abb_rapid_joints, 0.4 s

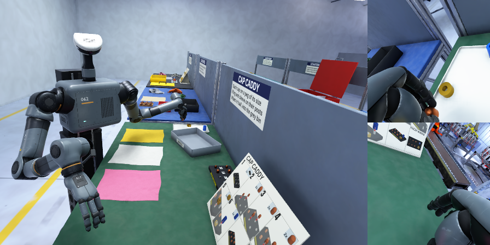R joints 13 27 -7 118 19 -89 21, 567 -273 131, 0 0 -100, 100 0 0, 96, tips 17 -13 122, 29 106 123, 6 107 125, -18 107 121. L joints -30 27 68 96 15 -78 40, 4 798 88, -1 1 -100, 23 -97 -1, 12, tips 16 -32 123, 25 -60 125, 6 -61 125, -14 -42 57. Torso joints 666. Base. Camera 1164 -517 665, -62 71 -33, 74 67 6
T_ROB_R: MoveAbsJ [13.3,27.2,-6.9,117.8,19.5,-89.1,21.3], vmax, fine, tool0;
T_ROB_R: g_MoveTo 96.0;
T_ROB_R: Set_thumb [16.8,-12.7,121.9];
T_ROB_R: Set_index [29.1,106.0,123.5];
T_ROB_R: Set_middle [5.6,107.0,124.6];
T_ROB_R: Set_ring [-18.0,106.8,121.1];
T_ROB_L: MoveAbsJ [-30.4,27.0,68.0,95.6,14.9,-78.2,39.8], vmax, fine, tool0;
T_ROB_L: g_MoveTo 12.2;
T_ROB_L: Set_thumb [16.5,-31.8,123.4];
T_ROB_L: Set_index [24.7,-60.0,124.5];
T_ROB_L: Set_middle [5.6,-61.0,124.8];
T_ROB_L: Set_ring [-13.5,-42.4,56.6];
Set_torso [666.3];
Set_base [0.0,0.0,0.0];

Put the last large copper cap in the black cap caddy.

T_ROB_R: MoveAbsJ [13.2,27.2,-6.9,117.8,19.5,-89.0,21.3], vmax, fine, tool0;
T_ROB_L: MoveAbsJ [-28.5,27.1,63.5,104.5,15.7,-83.3,38.6], vmax, fine, tool0;
T_ROB_L: g_MoveTo 0.0;
T_ROB_L: Set_thumb [17.5,-41.3,120.4];
T_ROB_L: Set_index [24.7,-55.3,122.8];
T_ROB_L: Set_middle [5.6,-56.4,122.9];
T_ROB_L: Set_ring [-13.4,-42.4,56.7];
